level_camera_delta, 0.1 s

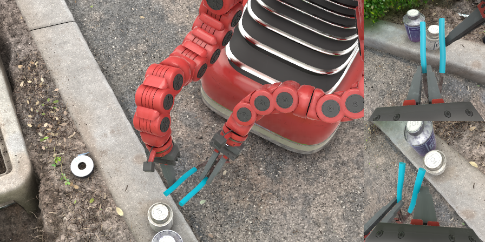R -51 1543 548, 19 91 -38, -90 32 30, 0. L 44 1556 566, -45 71 -54, -80 -6 60, 10. Camera 1742, -1 90 43, 100 2 0

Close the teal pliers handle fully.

R517499483500500500500 L500500500500500500490
